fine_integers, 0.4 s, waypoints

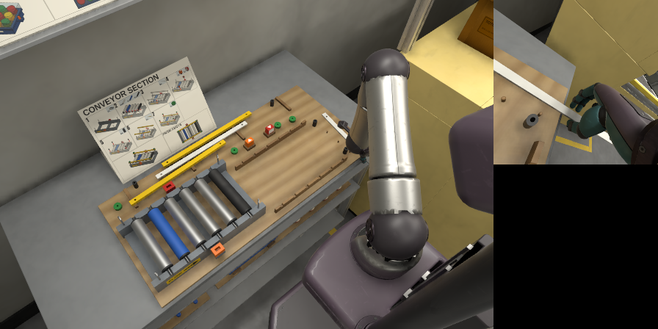R 344 -395 25, -1 -6 -100, -11 -99 6, 23, tips 15 28 124, 24 66 125, 6 66 126, -10 40 66, -21 39 59. Base. Camera 8 420 1130, 44 -33 -83, -61 -79 -1
34359,-39480,2485,30785,-1690,-138,2304,1471,2760,12426,2386,6571,12547,598,6558,12553,-1019,4019,6614,-2112,3912,5942,0,0,0

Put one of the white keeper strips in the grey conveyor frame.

34364,-39487,2326,30751,-1817,19,1326,1471,3260,12426,2386,6071,12547,598,6058,12553,-1022,4031,6565,-2119,3955,5910,15,-42,-3
